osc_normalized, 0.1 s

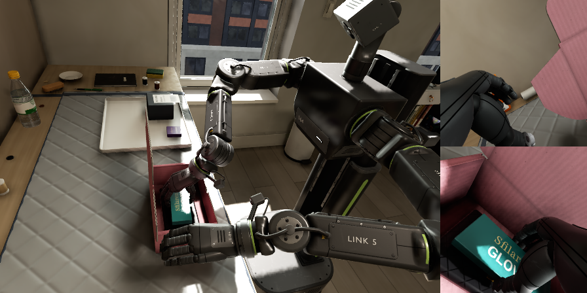R 573 97 39, -1 -1 -100, 100 -3 0, 50, tips 13 8 105, 18 70 105, 4 70 105, -11 70 102, -23 67 92. L 610 327 188, 49 -29 -82, -86 0 -51, 53, tips 12 -6 105, 18 -72 105, 3 -72 105, -10 -73 102, -23 -74 92. Base. Camera 672 596 644, -29 -74 -60, -95 27 13

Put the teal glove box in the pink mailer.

[0.004, 0.003, -0.015, 0.000, 0.000, 0.000, 0.13, 0.001, -0.045, 0.004, 0.001, 0.021, 0.004, -0.002, 0.014, 0.005, 0.000, 0.006, 0.001, 0.000, 0.000, 0.000, 0.000, 0.000, 0.000, 0.000, 0.000, 0.000, -0.32, 0.000, 0.000, 0.000, 0.000, 0.000, 0.000, 0.000, 0.000, 0.000, 0.000, 0.000, 0.000, 0.000, 0.000, 0.000, 0.000, 0.000, 0.000]
